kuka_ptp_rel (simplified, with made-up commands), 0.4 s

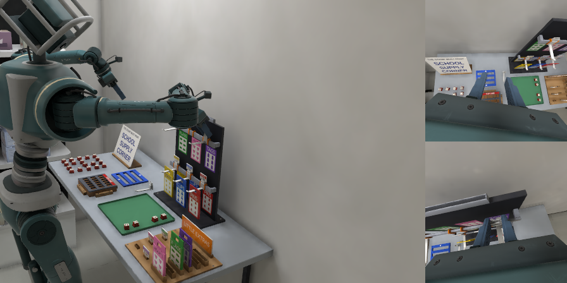R joints 95 37 -96 102 57 -71 71, 583 -137 367, 62 0 -79, 1 -100 0, 24. L joints 104 86 -92 127 -98 67 -151, 440 323 417, 55 -15 -82, -26 -97 0, 40. Torso joints 483. Base. Camera -289 -1354 866, 56 76 -34, 82 -57 7

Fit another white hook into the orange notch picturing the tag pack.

R: PTP_REL {A1 -0.66, A2 -0.06, A3 -0.24, A4 -0.09, A5 -0.73, A6 0.41, A7 0.32}
R: GRIP(17.3)
